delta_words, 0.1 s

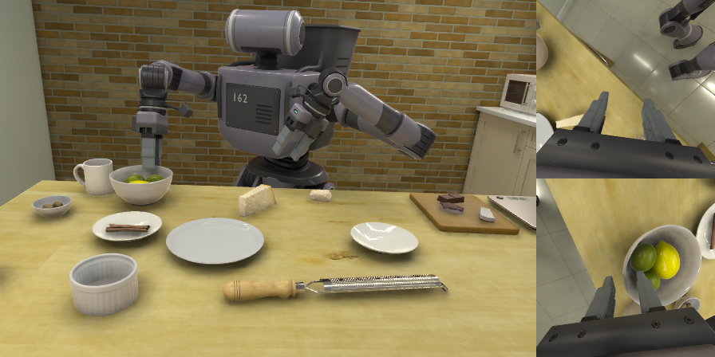R -274 289 928, 0 97 -25, -5 -25 -97, 36. L 61 260 990, -47 88 9, 77 36 52, 54. Camera 362, 1 32 95, 100 -5 0

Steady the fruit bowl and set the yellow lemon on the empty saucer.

R left 1 down 12 near 2 tipaway 0 L left 30 up 2 near 15 tipaway 3 ccw 5 tipleft 1
